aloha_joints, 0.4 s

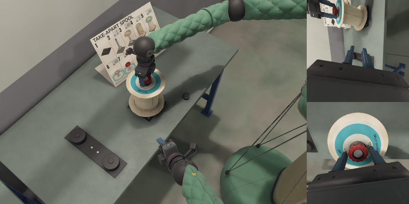R joints 65 3 -76 77 -118 96 60, 782 228 236, 0 -1 -100, 15 -99 1, 66. L joints 34 98 -76 128 -37 -7 -162, 544 477 250, 71 -43 -56, -48 29 -83, 24. Torso joints 871. Camera 326 867 1258, 29 -45 -84, -84 -54 -1
[0.599, 1.703, -1.322, 2.234, -0.642, -0.115, -2.831, 0.22, 1.130, 0.047, -1.320, 1.336, -2.064, 1.668, 1.055, 0.60, 0.871]

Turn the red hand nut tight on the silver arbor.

[0.600, 1.703, -1.324, 2.234, -0.644, -0.115, -2.830, 0.22, 1.200, 0.063, -1.419, 1.339, -1.973, 1.597, 0.196, 0.60, 0.872]
